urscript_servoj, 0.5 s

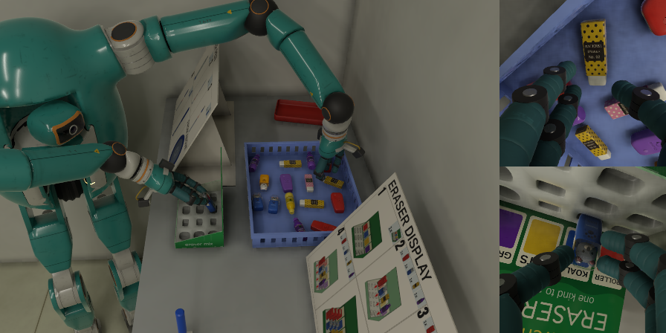R joints 100 9 -97 101 26 -38 -29, 318 289 62, 25 75 -61, -96 11 -27, 20, tips 0 -16 145, 12 23 147, -12 19 146. L joints 88 96 -110 78 -77 71 -69, 342 647 47, -18 16 -97, 43 -88 -22, 27, tips 0 33 144, 12 -14 156, -12 -8 156. Torso joints 485. Base. Camera 1104 35 862, -68 34 -65, 43 90 2
servoj([1.7434, 0.1559, -1.6885, 1.7645, 0.4570, -0.6701, -0.5080]) # right
rq_move(215) # right
set_thumb([0.000, -0.016, 0.145]) # right
set_index([0.012, 0.023, 0.147]) # right
set_middle([-0.012, 0.019, 0.146]) # right
servoj([1.5289, 1.6828, -1.9222, 1.3559, -1.3438, 1.2463, -1.1979]) # left
rq_move(200) # left
set_thumb([0.000, 0.033, 0.144]) # left
set_index([0.012, -0.014, 0.156]) # left
set_middle([-0.012, -0.008, 0.156]) # left
set_torso([0.485])
set_base([0.000, 0.000, 0.0000])

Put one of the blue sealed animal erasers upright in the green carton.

servoj([2.0474, 0.0450, -1.8080, 1.5772, 1.0950, -0.4903, -0.7521]) # right
rq_move(245) # right
set_thumb([0.000, -0.009, 0.143]) # right
set_middle([-0.012, 0.011, 0.144]) # right
servoj([1.4853, 1.6585, -1.9273, 1.3481, -1.3364, 1.1954, -1.1887]) # left
set_index([0.012, -0.013, 0.156]) # left
set_middle([-0.012, -0.013, 0.156]) # left
set_base([0.000, 0.000, 0.0001])
